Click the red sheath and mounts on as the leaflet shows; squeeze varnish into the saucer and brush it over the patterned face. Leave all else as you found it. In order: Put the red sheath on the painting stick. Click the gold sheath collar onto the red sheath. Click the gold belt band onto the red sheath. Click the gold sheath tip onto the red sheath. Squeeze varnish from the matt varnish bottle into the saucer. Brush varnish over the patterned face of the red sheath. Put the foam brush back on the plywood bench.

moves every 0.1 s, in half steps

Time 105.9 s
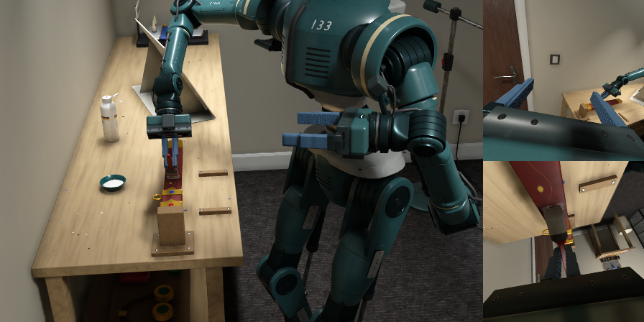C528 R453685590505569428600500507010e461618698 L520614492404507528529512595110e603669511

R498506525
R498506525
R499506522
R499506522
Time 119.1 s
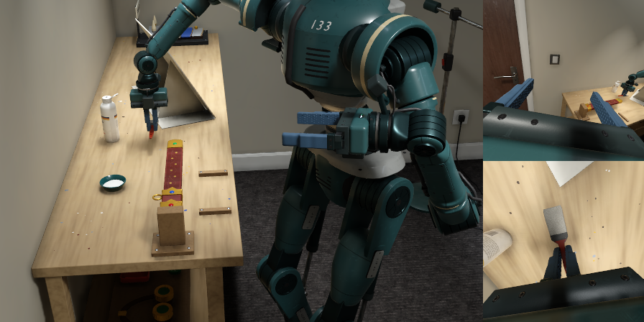C528 R426711695501600498600499505010e479603713 L520614492404507528529512595110e603669511

R491544524514500502500
R498524510
R498508502
hold
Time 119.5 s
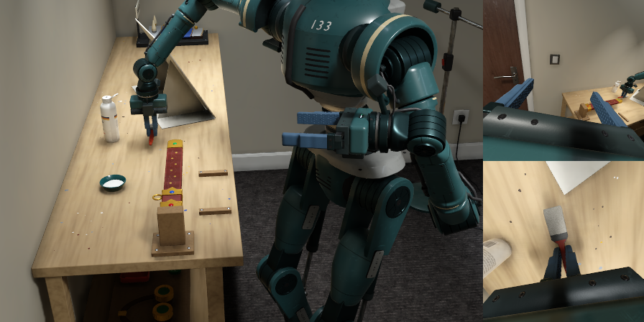C528 R425715697500600503600500505010e476607712 L520614492404507528529512595110e603669511

hold
hold
R500514498
R501526496
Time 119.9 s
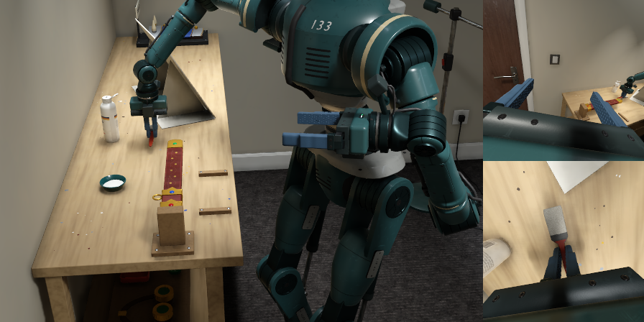C528 R425717697500600503600500505010e475608711 L520614492404507528529512595110e603669511

R502528498
R500522500
R500512500
hold
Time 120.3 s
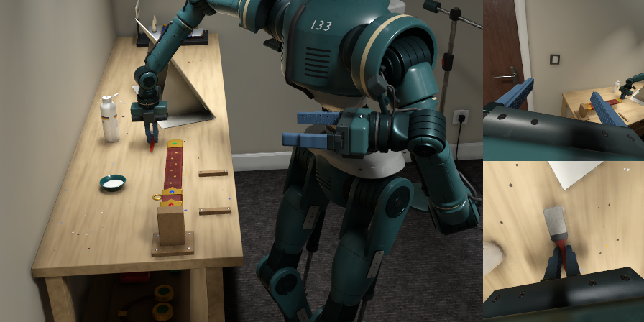C528 R425721697500600503600500505010e474610710 L520614492404507528529512595110e603669511

hold
R500502500500500500524
hold
R500500500
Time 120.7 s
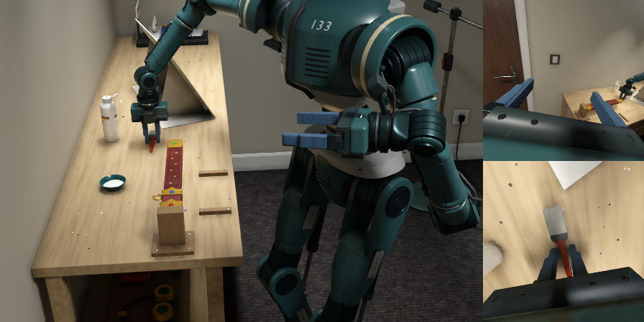C528 R425721697500600503600500505028e474611710 L520614492404507528529512595110e603669511

hold
hold
hold
R500496500
